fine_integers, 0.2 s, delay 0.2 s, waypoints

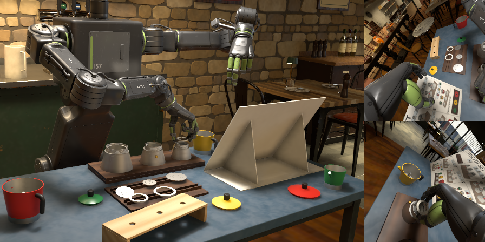R 298 196 93, 2 4 -100, 34 94 4, 39, tips 15 19 125, 24 73 126, 6 73 126, -10 40 65, -21 39 58. L 471 254 332, -1 0 -100, -64 77 1, 63, tips 15 -7 125, 24 -86 125, 7 -86 125, -10 -40 66, -22 -39 60. Base. Camera 1501 -795 567, -75 61 -26, 62 78 6
29822,19602,9294,5422,30800,608,3917,1496,1865,12464,2400,7279,12561,639,7284,12567,-979,3997,6455,-2132,3921,5840,47078,25390,33183,10731,-29436,-42,6344,1494,-740,12461,2378,-8588,12547,658,-8581,12524,-990,-3993,6649,-2151,-3934,5958,0,0,0

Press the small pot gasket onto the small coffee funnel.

29802,19582,8648,5503,30802,617,3661,1502,2010,12453,2377,7198,12533,639,7161,12539,-988,4046,6408,-2089,3925,5808,47057,25388,33190,10841,-29442,7,6339,1499,-718,12461,2379,-8647,12546,661,-8573,12527,-993,-3985,6643,-2087,-3950,5907,19,30,2
